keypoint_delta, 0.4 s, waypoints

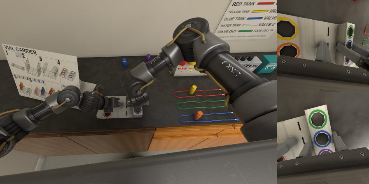R -6 618 333, -2 94 34, 100 0 4, 51. L -100 626 337, 54 77 35, 84 -51 -17, 0. Base. Head -7 56. Camera 643, 0 83 56, 100 0 0

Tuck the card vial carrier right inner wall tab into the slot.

R501501502479501500521501501 L501495501498504496498503496 B500500500
